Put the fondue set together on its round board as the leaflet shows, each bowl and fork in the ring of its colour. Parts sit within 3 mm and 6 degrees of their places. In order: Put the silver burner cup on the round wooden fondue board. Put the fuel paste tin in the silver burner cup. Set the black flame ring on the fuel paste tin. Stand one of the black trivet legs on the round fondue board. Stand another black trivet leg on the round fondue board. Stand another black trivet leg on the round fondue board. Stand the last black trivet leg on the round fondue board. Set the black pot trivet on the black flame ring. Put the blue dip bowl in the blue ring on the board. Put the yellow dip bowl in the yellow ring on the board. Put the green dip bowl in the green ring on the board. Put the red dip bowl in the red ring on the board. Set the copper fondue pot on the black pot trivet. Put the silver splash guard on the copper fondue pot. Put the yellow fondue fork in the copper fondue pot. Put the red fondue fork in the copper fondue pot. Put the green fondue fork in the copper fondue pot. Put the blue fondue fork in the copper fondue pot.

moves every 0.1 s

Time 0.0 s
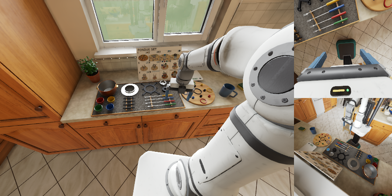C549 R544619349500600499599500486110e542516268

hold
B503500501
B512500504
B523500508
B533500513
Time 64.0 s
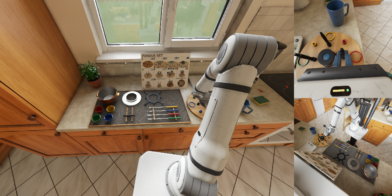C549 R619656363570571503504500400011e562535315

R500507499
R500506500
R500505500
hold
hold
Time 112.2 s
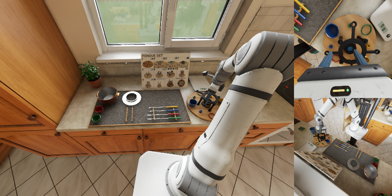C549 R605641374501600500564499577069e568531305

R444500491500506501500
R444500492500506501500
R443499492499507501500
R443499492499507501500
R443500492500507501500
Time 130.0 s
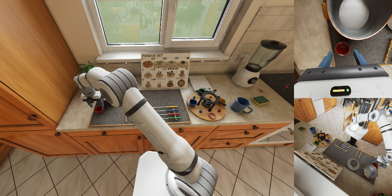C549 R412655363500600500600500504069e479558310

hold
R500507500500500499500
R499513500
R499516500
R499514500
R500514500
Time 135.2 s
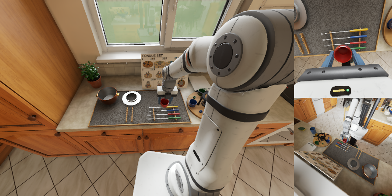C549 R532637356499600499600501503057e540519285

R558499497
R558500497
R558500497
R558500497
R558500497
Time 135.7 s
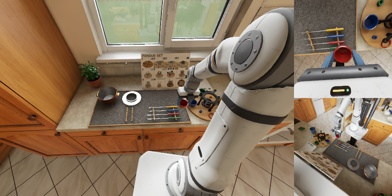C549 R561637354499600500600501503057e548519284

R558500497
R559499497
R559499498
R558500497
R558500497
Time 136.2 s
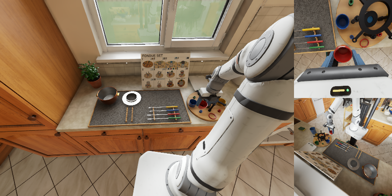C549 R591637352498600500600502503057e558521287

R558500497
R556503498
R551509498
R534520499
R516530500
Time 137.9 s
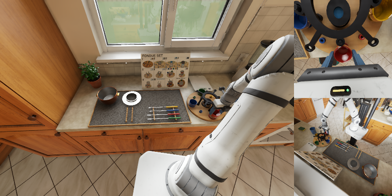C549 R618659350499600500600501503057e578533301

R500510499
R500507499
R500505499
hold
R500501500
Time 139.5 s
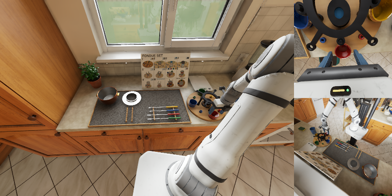C549 R618657350499600501600501503069e578532300

R500496500
hold
hold
hold
R497488500500501500462
R491476501
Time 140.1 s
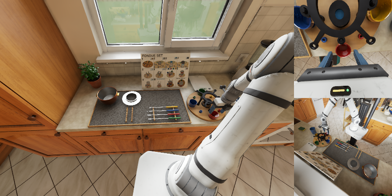C549 R617654350499600500600501503069e576531299

R478467503500503500500
R464467506500505500500
R454473509500506500500
R449482510500506501500
R446491510500506501500
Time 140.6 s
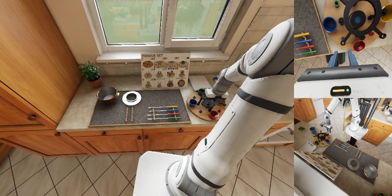C549 R596640354500600501600500494031e563523292

R445497510500506501500
R444500510500506501500
R444500510500506501500
R444500510500506500500
R444501510500506500500
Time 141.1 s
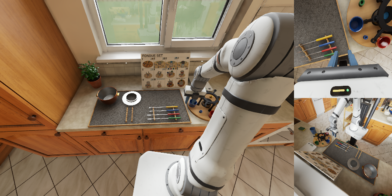C549 R567640359501600500599499483031e551521290

R444501510500506501500
R445500510500506501500
R444500510501506501500
R444500511501506501500
R444500511500506501500
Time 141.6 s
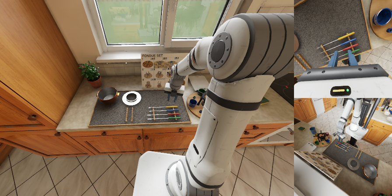C549 R539640364501600501596500472031e542521292

R444500511500506501500
R444501510500506501500
R444501509500506501500
R444500510500506501500
R444500511500506501500
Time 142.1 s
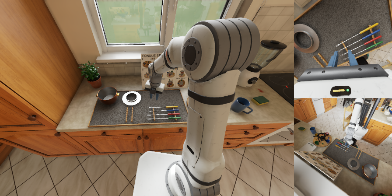C549 R510640369501600500592500462031e532524298

R444501510500506501500
R444501510500506501500
R445500510500506501500
R445500510500506501500
R445500510500505501500
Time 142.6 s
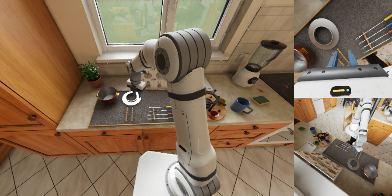C549 R481640374500600500588500452031e519530305

R444501509500505500500
R445501509500506500500
R445500509500506501500
R445500510500506501500
R446500510500506501500
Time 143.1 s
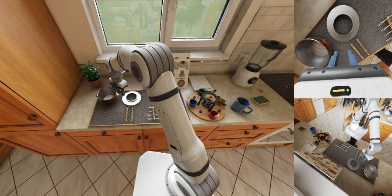C549 R452640379501600500582499443031e503540312

R451501508500505501500
R460503506500504501500
R476508504
R491511502500501500500
R499508501
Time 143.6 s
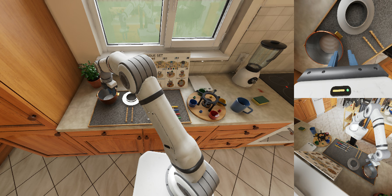C549 R438644382501600499579499439031e494550316

hold
hold
hold
R501500500
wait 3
R499507499
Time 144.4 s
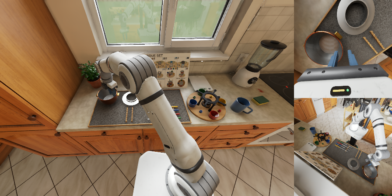C549 R438644382500600499579499439031e493550317

R498513499
R498516499
R499514500
R500513500
R500514500
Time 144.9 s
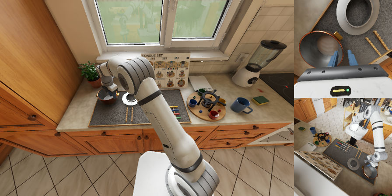C549 R438651382500600499579499439031e492553318

R500514500
R500513500
R500511500
R500509500
R500506500
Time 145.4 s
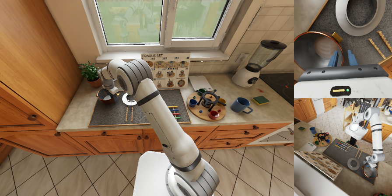C549 R438657382500600499579499439031e491556320

hold
hold
hold
R500499500500500500469
hold
hold
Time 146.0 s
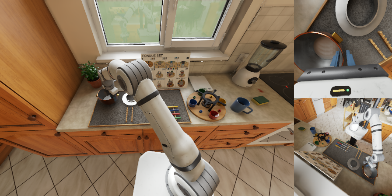C549 R438658382501600499579499439017e490556320

hold
hold
R501500499
hold
hold
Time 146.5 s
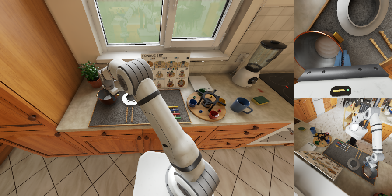C549 R437658382498600501579502439004e491555319

hold
hold
R503492499
R504482499
R507475500
R512474500
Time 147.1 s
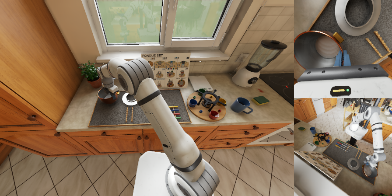C549 R439652381502600498579498439004e492553318

R529477498
R544484497
R553489496502500502500
R555490496
R555491496
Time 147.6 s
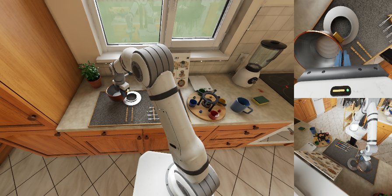C549 R461645380500600500579500439004e506540313

R555491496
R555491496
R555490496
R555491496
R555491496
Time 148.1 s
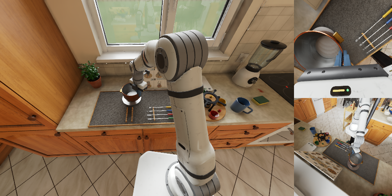C549 R490642378500600500579500439004e521531307

R555491496501500501500
R555491496
R555491496
R555491496
R555491496
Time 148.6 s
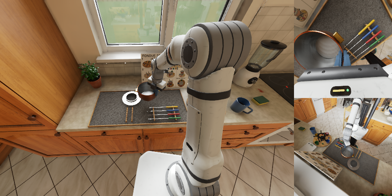C549 R518638375499600500579501439004e534526301

R555491496
R556491496
R556491496
R556492496502500501500
R555491496
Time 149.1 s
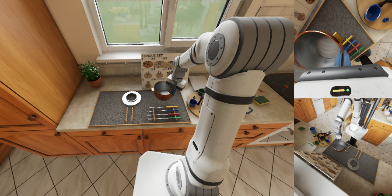C549 R547635373499600500579501439004e544523296

R555491496
R555491497
R556492497
R556492496
R556491496
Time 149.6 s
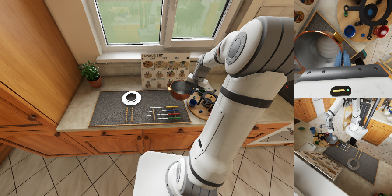C549 R576631371498600501579502439004e554523295

R555491496
R555491497
R556491496
R556492496501501501500
R555492496
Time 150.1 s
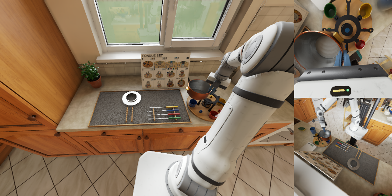C549 R605627369498600501579502439004e565526297

R555492496
R553492496
R546498496
R535505497
R519511499
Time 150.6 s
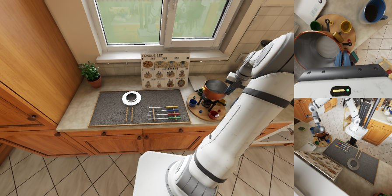C549 R630627367498600501579503438004e577532300

R506511500
R499507500
hold
R499498500502500501500
hold
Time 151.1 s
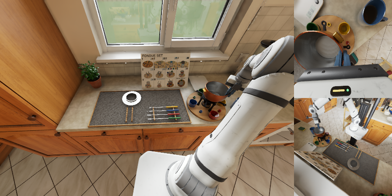C549 R632631367498600502579503438004e579533301

hold
R500498500501500502500
hold
hold
R497499501501498502500
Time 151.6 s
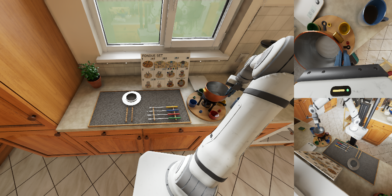C549 R632631367497600502579504438004e579533301

R495502502501497503500
R496504501
R498505500
R499504500
R499503500501500502500
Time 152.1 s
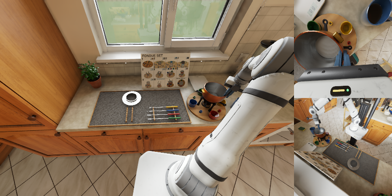C549 R630633367495600502580505440004e580534302

R500501500
hold
hold
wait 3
R499500500500500500516
hold
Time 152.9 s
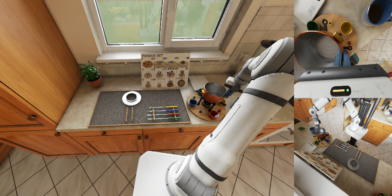C549 R630634368495600502580506440005e580534302

hold
hold
hold
hold
R500487499500500500540
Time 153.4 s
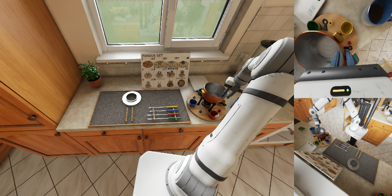C549 R630634367494600502580506440020e580534302

R499473500500500500540
R495462501500499500540
R487460502500498500540
R471469505500496500540
R455481507500495499540
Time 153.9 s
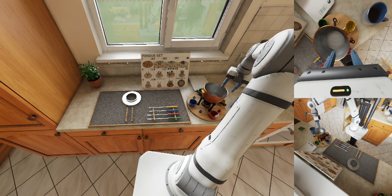C549 R622617369495600503582506444053e574529298

R446492509500494499540
R444497510500494500540
R445500510500494500540
R444500510500494500534
R444500510500494500500
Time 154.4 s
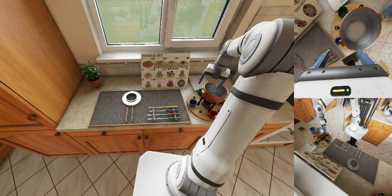C549 R593616374496600502588504453098e560524294

R444500509500494500500
R444499509500493500500
R444499509500493500500
R444500510500494500500
R444500510500494501500
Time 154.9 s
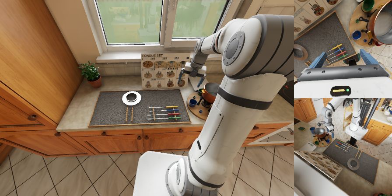C549 R564616379497600501593503463110e550522294

R444500510500494501500
R444500510500494500500
R444500510500494500500
R444500510500494500500
R445502509500494500500
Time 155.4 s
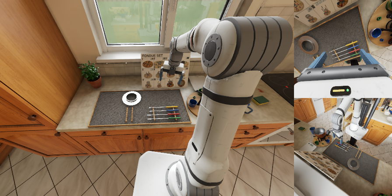C549 R535616384498600501596502474110e541523297

R445505509500493500500
R445510510500493500500
R447515509500494500500
R449522509500494501500
R452527508500494501500
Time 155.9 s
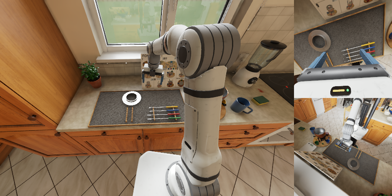C549 R507623389498600500599502485110e531528305

R454532508500493500500
R456534508500493500500
R457536508500494500500
R458536507500494500500
R457536507501494500500
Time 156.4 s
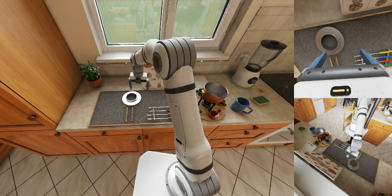C549 R484642393500600499600500497110e518538317

R458535507501494500500
R463533506500495500500
R469529505500496500500
R481523503
R493517501
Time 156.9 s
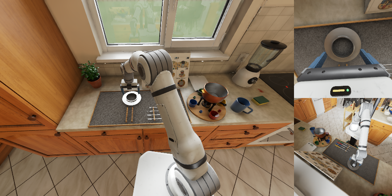C549 R469657395500600500600500504110e507550325

R500509500500499501500
hold
hold
hold
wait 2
R499507500
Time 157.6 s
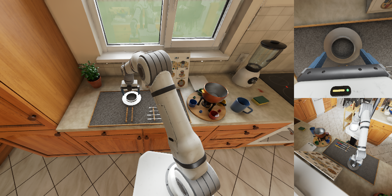C549 R469658395499600500600501505110e507551326

R499514500
R499517500500501499500
R500515500
R500513499500500500500
R500510500
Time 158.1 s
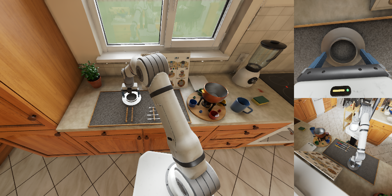C549 R469666395500600500600500504110e505555328

R500506500
hold
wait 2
R500500500500500500460
R500500500500500500460
R500500500500500500460
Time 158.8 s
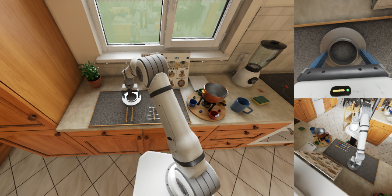C549 R469668395500600499600500504108e505556329

R500499500500500500460
R500499499500500500460
R500499499500500500490
R500500500500500500490
R500500500500500500490
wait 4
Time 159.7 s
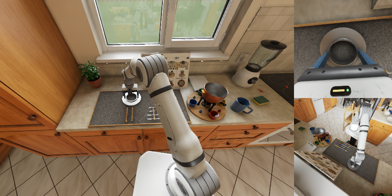C549 R469668395500600499600500504095e505556329

R500489500
R501479500
R504472500
R509471499
R522468498
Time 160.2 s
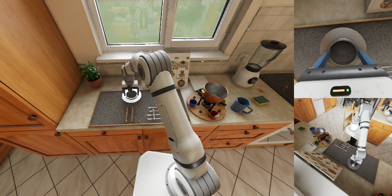C549 R470658395500600500600500504095e507551326

R534465496
R542462495
R543463495
R543463495
R544463495
